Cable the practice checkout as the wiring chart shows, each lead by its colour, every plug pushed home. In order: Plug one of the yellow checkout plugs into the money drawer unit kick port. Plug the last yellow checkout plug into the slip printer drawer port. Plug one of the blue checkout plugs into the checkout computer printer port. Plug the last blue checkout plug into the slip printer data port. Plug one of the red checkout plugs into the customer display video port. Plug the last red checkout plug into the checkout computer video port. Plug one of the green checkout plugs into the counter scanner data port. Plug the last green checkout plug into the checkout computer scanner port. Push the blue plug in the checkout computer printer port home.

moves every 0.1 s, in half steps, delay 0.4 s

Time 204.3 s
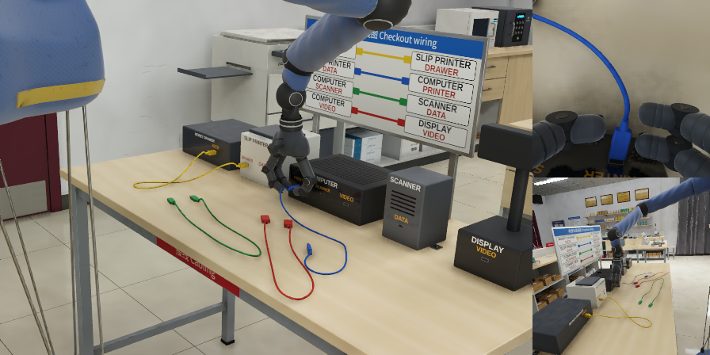C519 R520652676505600506429500570026t500475659i515524660m485524660e550519579

Rt500503500i500495500m500495500
Rt500503500i500495500m500495500
Rt500504500i500495500m500495500
Rt500499500i500495500m500500499
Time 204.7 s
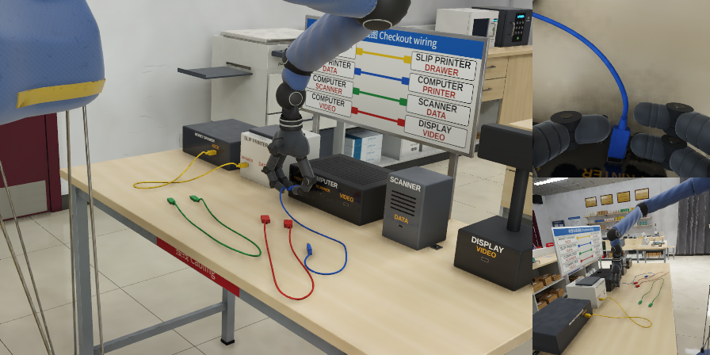C519 R520652676505600506429500570018t500479659i515519660m485519660e550519580

Ri500495499m500500499
R500496502i500498500
R502496504t500506497i500497498m500495498
R503494506t500510495i500495497m500492497
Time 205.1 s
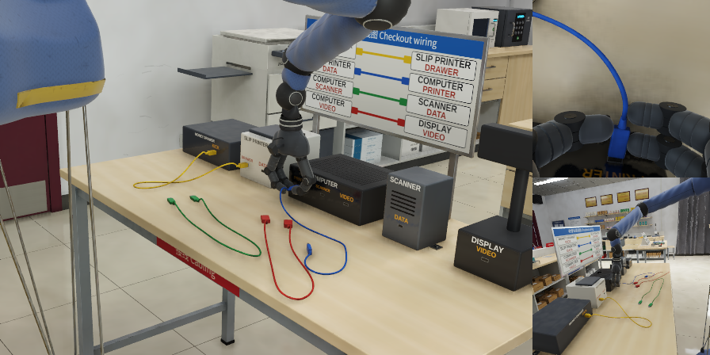C519 R520652676505600506429500570010t500482659i515514660m485516661e550518580

R503494506t500513493i500492495m500490495
R505494507t500513493i500491495m500490495
R507496509
R509496511
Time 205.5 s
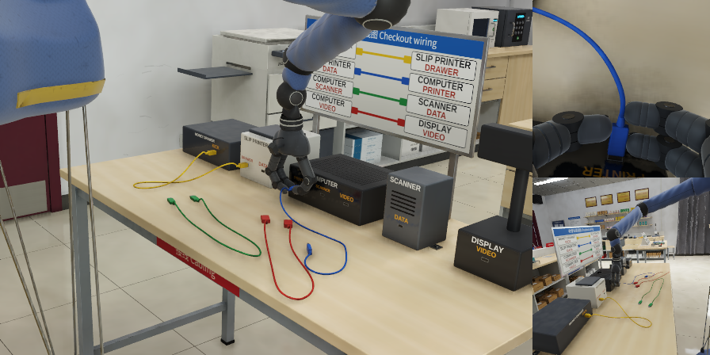C519 R520652677505600506429500570010t500481659i515511660m485515660e549518580

R511496511
hold
hold
hold
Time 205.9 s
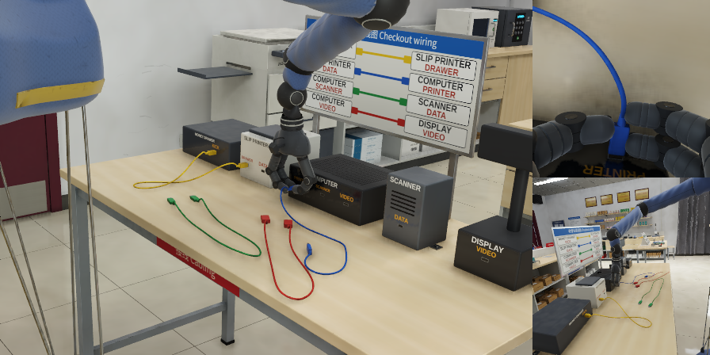C519 R521652677505600506429500570008t500483658i515511660m485514660e549519581

R505494509
R507494511
hold
R507494509
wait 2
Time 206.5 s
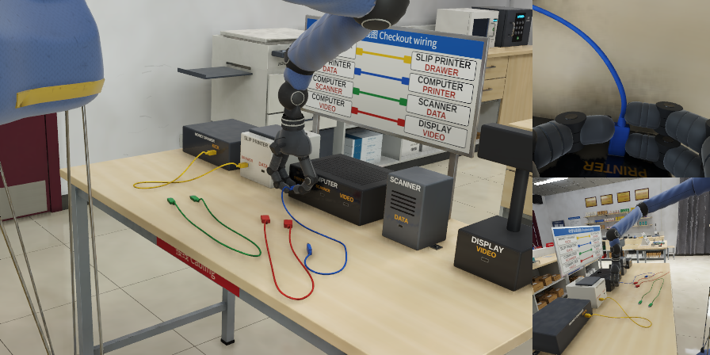C519 R521652678505600506429500570008t500483658i515511660m485514660e549519581

R505494507
R502494504
R500494504
R498494502
R496494500e499494506
R494496497
hold
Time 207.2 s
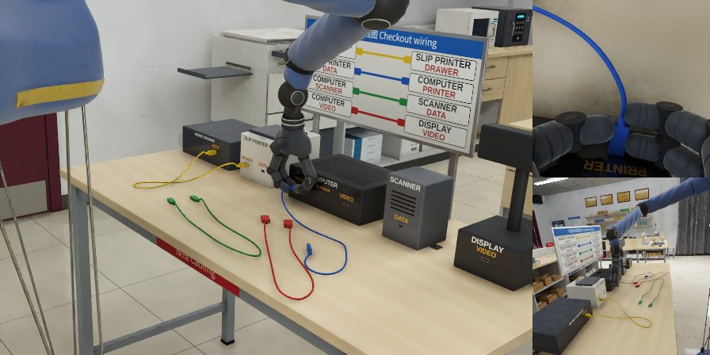C519 R521652678505600506429500570008t500483658i515511659m485514660e549519581

hold
R496496500
R498496502t500508495i500496497m500494497
Rt500500498i500504499m500502499
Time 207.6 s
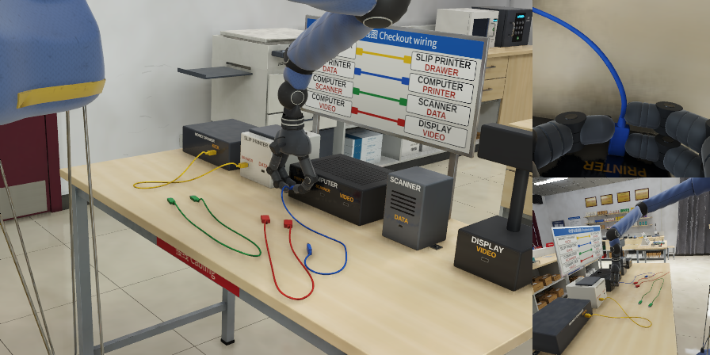C519 R521652677505600506429500570008t500483658i515511659m485514660e550517581

R496492500t500494500i500510500m500507500
R492478497t500493501i500511501m500508500
R487460491t500494501
R476446482496500504500t500498501i500504501
R467442473493500507500i500501500m500501500
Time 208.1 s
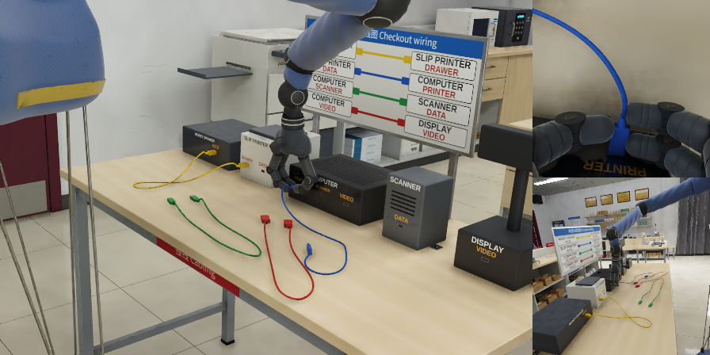C519 R521652677505600506429500570010t500482658i515513659m485516660e549517581

R465448472491500507500t500501500
R468460475493500505500
R477478484
R491492493496500502500
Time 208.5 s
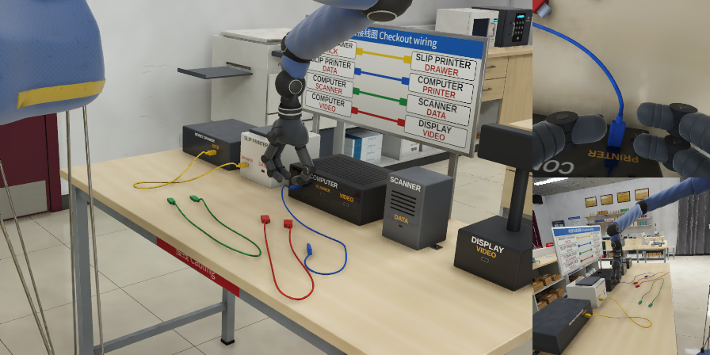C519 R518643675504600504429499570025t500476659i515523660m485523660e551514579

hold
hold
R481494472t500504500i500496500m500496500e508494483
R465492444500498500500i500495500m500495500
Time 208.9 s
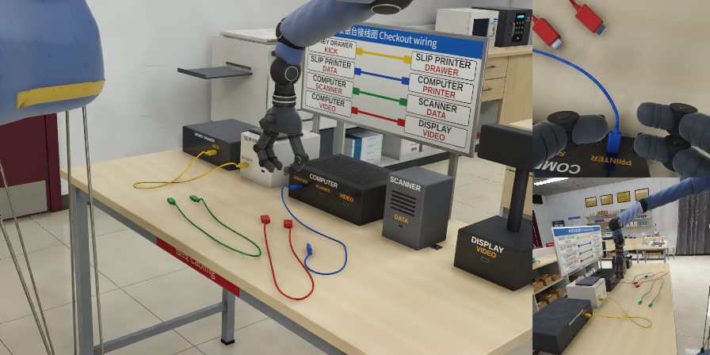C519 R513637670501600501429499570024t500477659i515523660m485523660e552511577

R463492422500488500500t500500499i500500501m500500501
R472494413500476500500t500504498i500497499m500497499
R485494408500468500500t500501500i500498500m500498500
R499496409500464500500t500503498i500496498m500495498e521486426
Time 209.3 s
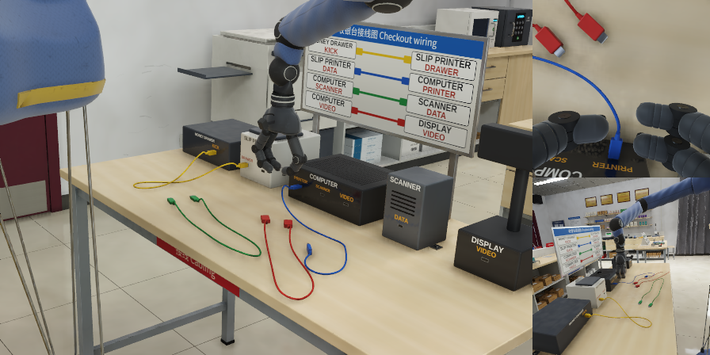C519 R510636667500600500429500570020t500478659i515521660m485521660e553510577

R513498413498464500500t500507496i500492496m500492496e519484426
R521498414498464502500t500501500i500498500m500499500e518486415
R525500412498464502500t500498503i500502502m500502502e515488413
R527500412498464500500e513490409
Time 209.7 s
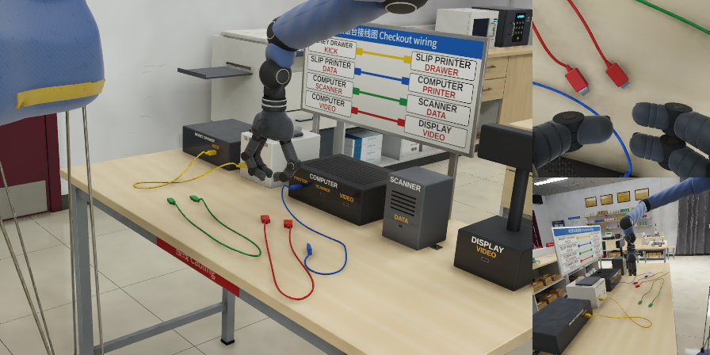C519 R506635648501600501417500556015t500481658i515518660m485518660e557509564

R524508414500464500500t500497501e509492410
R520518416500464500500t500499500m500501500
R518528421498464500500
R511536425498464500500
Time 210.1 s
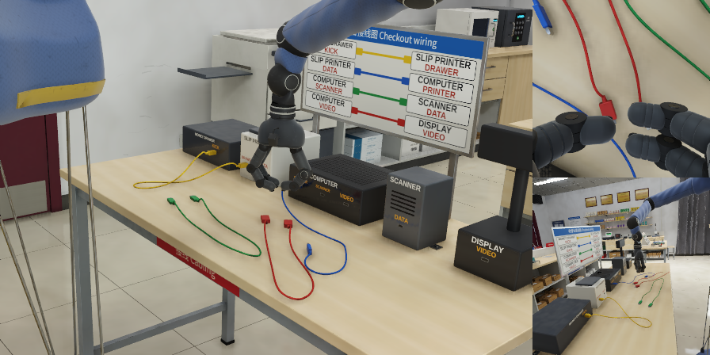C519 R511636630500600500405500531011t500483658i515516659m485516660e561506547

R506540436500468500500
R503538452500476500500
R501522474500486500500
hold
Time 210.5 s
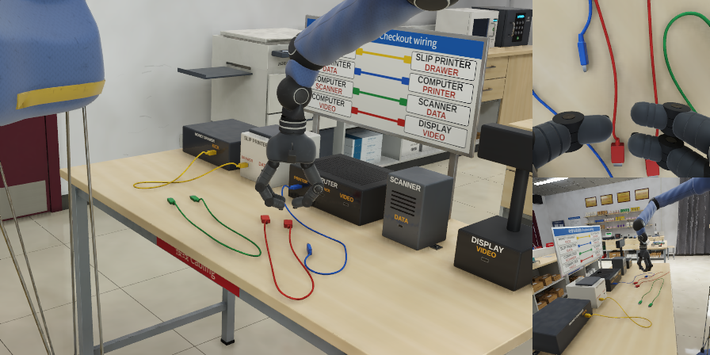C519 R516641612500600500400500505014t500481659i515517660m485517660e562505530

hold
hold
hold
R490512483500502504500
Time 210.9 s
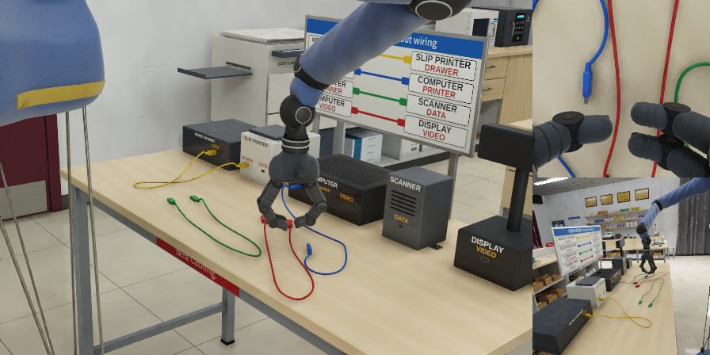C519 R517647603500600500401500489014t500481659i515517660m485517660e561508520

R483528468499504510500e497508470
R481536464499504512500e495514465
R485534470499504512500e493520469
R488532481e496516480
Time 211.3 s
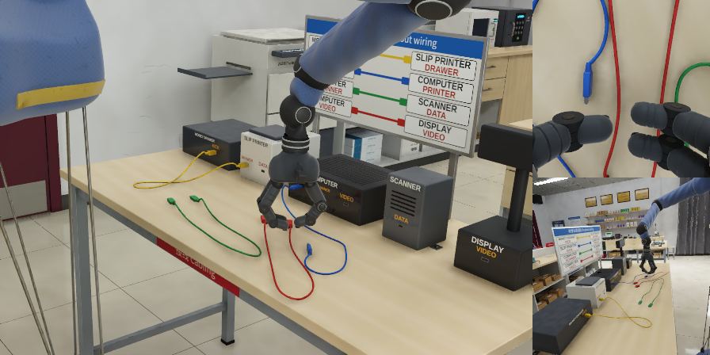C519 R517648603499600500401499489014t500481659i515517660m485517660e561508520

R495524493502502504500
R496514500
hold
hold
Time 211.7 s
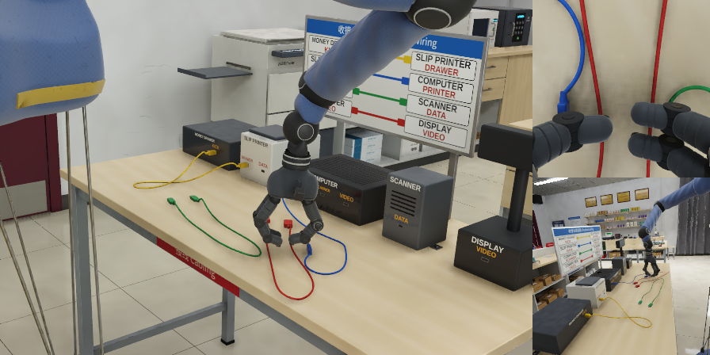C519 R514655596491600499401491492014t500481659i515517660m485517660e560511515

hold
R504496500
R512496501
R514496501
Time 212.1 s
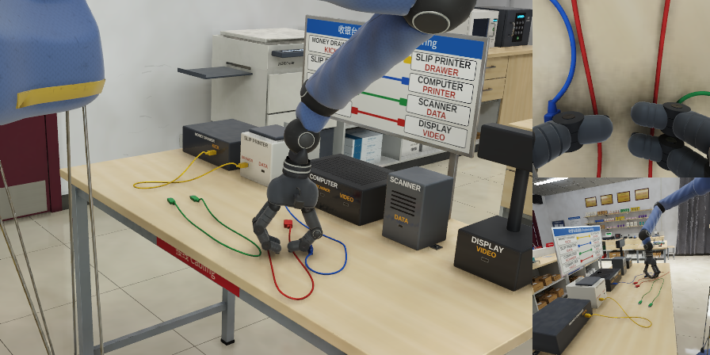C519 R513658596490599499401490493014t500481659i515517660m485517660e560513514

R514498501
R514498501
R514496501
R514496501
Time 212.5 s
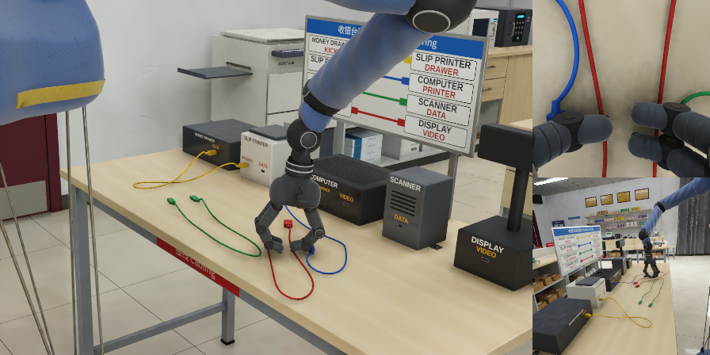C519 R515658596490599500401490493014t500481659i515517660m485517660e560512514

R514496499
R514496499500500498500
R512496501500500496500
R512498501499500494500
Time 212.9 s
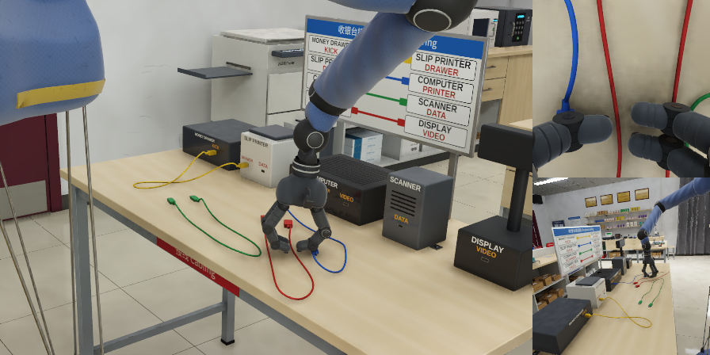C519 R519658596490599500401490493014t500481659i515517660m485517660e560512513

R512498501
R512498501500500496500
R514498501501500494500
R514498499501500494500
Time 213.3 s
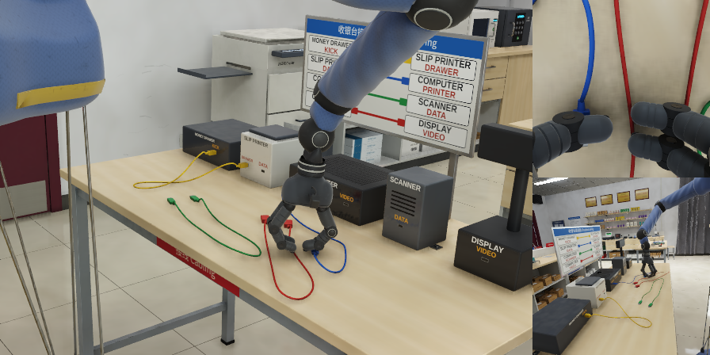C519 R522658596492600500401492493014t500481659i515517660m485517660e560511512

R512498501501500494500
R506498501
hold
hold
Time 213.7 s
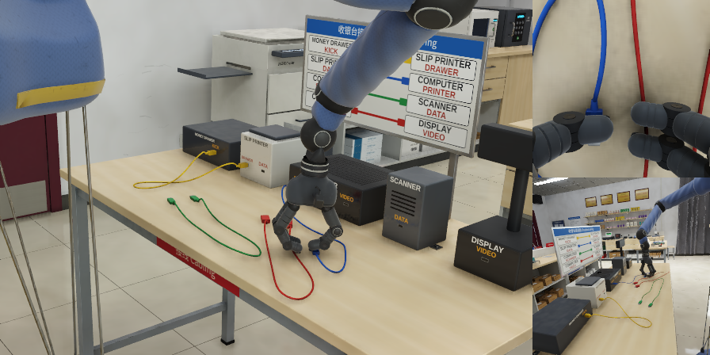C519 R525658597495600500400495493014t500481658i515517660m485517660e560511513

hold
R502500500500500498500t500499501
R506502499500500496500
R508502499500500496500
R510502501501500494500
R510502501501500492500t500498502
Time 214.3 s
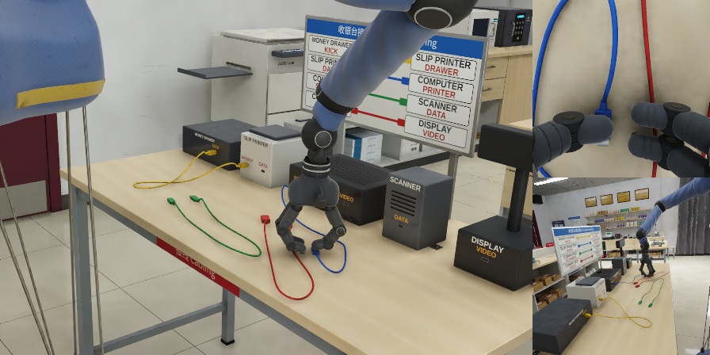C519 R527658597497600500400497493014t500481658i515517660m485517660e560511512

R508502501501500490500
R504504500501500486500t500497502
R498506500502500480500t500497503e500506518
R496506500500500476500t500496503
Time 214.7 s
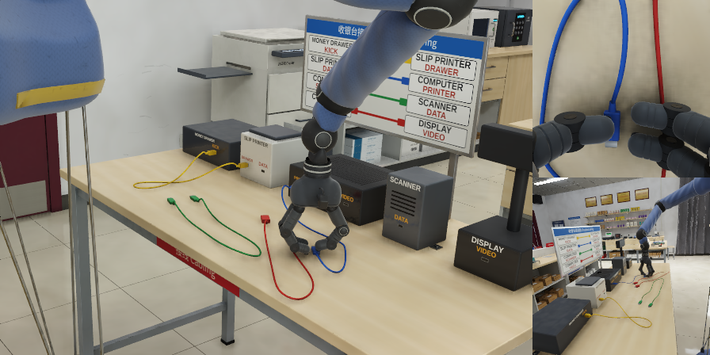C519 R530659597501600500400501493013t500482658i515517660m485517660e560511512

R494508499500500478500t500495504
R496506500501500486500
Rt500495505
hold
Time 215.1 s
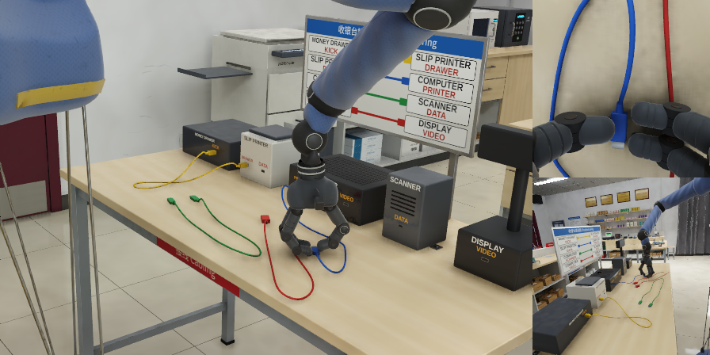C519 R531659597512599501401513493012t500483657i515517660m485517660e560511515

hold
hold
R502506498499500506500
R506504499499500512500t500496505
